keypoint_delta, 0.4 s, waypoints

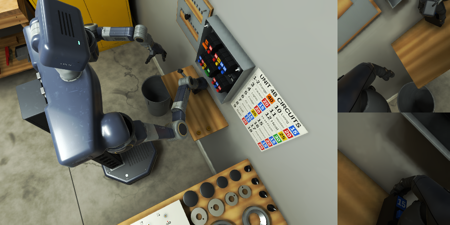R 232 1084 642, 10 99 6, 84 -12 54, 68, tips 15 4 125, 24 87 125, 7 88 125, -10 41 58, -21 41 53. L -52 962 758, -19 98 -9, -89 -21 -41, 96, tips 15 12 123, 23 -104 125, 6 -106 125, -10 -40 66, -22 -39 59. Base. Camera 1989, 3 92 39, 100 -3 0

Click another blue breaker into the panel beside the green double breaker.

R458463473551503533518480520t507566474i497464492m499467490r500501499l500501499 L500500499501500501501499501t500499500i500498500m500499500r500500500l500500500 B500500500
